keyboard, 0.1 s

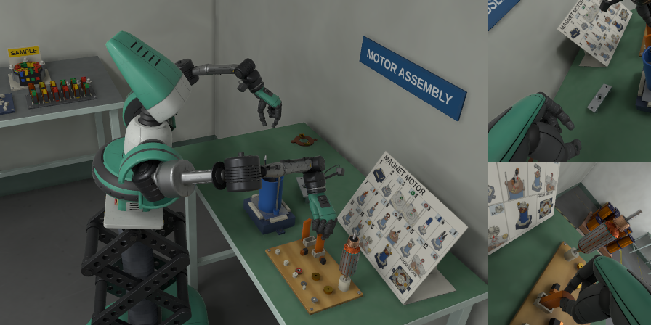R 280 1065 1250, -10 99 -5, 43 0 -90, 0, tips 15 38 124, 16 57 125, 6 44 68, -10 40 60, -21 40 54. L 124 919 1698, 0 100 -1, -97 0 26, 8, tips 15 -31 124, 15 -63 126, 7 -44 74, -10 -40 66, -22 -39 59. Base. Camera 1161, 2 54 84, 100 -3 0

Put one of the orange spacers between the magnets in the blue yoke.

R> a1 r5 L> x1
